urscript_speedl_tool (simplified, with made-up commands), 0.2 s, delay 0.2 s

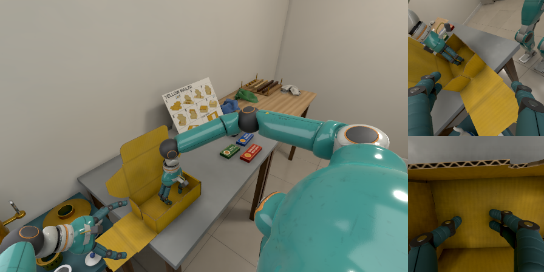R -111 660 578, 0 100 0, -63 0 -78, 48, tips 0 -34 145, 12 31 146, -12 31 146. L -240 575 374, 57 60 56, 18 57 -80, 126, tips 0 74 145, 12 -71 147, -12 -71 147. Base. Camera 679, 1 54 84, 100 -2 0

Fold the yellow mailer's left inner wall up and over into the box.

right: speedl(in_tool([0.000, 0.000, 0.000, 0.00, 0.00, 0.00]), a=5)
right: rq_move(152)
right: set_thumb([0.000, 0.005, 0.003])
right: set_index([0.000, 0.005, 0.001])
right: set_middle([0.000, 0.005, 0.000])
left: speedl(in_tool([-0.011, 0.009, -0.045, -0.13, -0.14, 0.68]), a=5)
left: rq_move(26)
left: set_thumb([0.000, -0.010, 0.000])
left: set_index([0.000, 0.014, 0.000])
left: set_middle([0.000, 0.018, 0.000])
set_base([0.000, 0.000, 0.00])
